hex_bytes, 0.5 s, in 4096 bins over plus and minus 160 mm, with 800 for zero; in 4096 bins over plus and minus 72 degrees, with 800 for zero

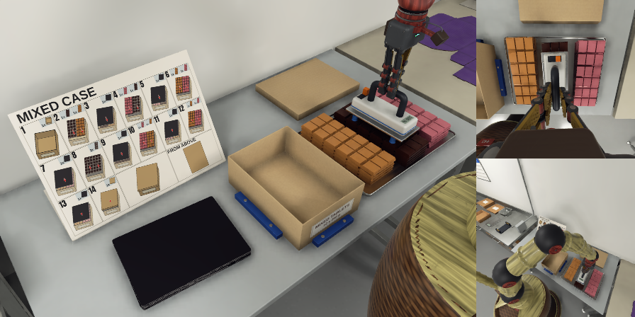R 378 606 893, 0 100 -1, 76 0 65, 17. Base. Camera 778, -1 69 72, 100 1 0

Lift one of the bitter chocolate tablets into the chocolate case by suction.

83A801800800809800C17800800800
